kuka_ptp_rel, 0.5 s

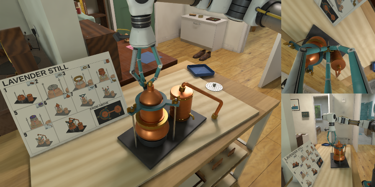R joints 106 28 -85 86 -82 100 -38, 559 -36 982, 0 0 -100, 12 -99 0, 10, tips 0 -10 198, 11 5 198, -11 6 198. Torso joints 263. Base. Camera 145 322 1329, 63 -51 -58, -66 -75 -7

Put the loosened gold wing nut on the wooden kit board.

PTP_REL {A1 0.03, A2 0.04, A3 0.02, A4 0.00, A5 0.02, A6 0.06, A7 -0.31}
GRIP(0.0)
SET_thumb({thumb_x 0.0, thumb_y -4.4, thumb_z 1.9})
SET_index({index_x 5.4, index_y 3.4, index_z 2.8})
SET_middle({middle_x -3.4, middle_y 2.4, middle_z 2.4})
